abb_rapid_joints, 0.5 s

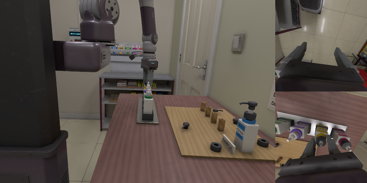R joints 37 19 48 97 -1 16 34, 317 -380 133, 0 0 -100, 94 33 0, 40. L joints 9 28 4 109 0 40 -9, 442 246 273, 0 0 -100, 0 100 0, 94. Torso joints 842. Base. Camera -554 -312 310, 97 -2 -25, -1 -100 4
T_ROB_R: MoveAbsJ [36.7,18.6,48.1,97.2,-0.6,16.0,34.4], vmax, fine, tool0;
T_ROB_R: g_MoveTo 39.8;
T_ROB_L: MoveAbsJ [8.6,27.7,3.6,109.1,0.0,39.6,-8.6], vmax, fine, tool0;
T_ROB_L: g_MoveTo 94.0;
Set_torso [842.1];
Set_base [0.0,0.0,0.0];

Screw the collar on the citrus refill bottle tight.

T_ROB_R: MoveAbsJ [36.8,19.1,47.3,97.7,-0.2,15.7,-32.8], vmax, fine, tool0;
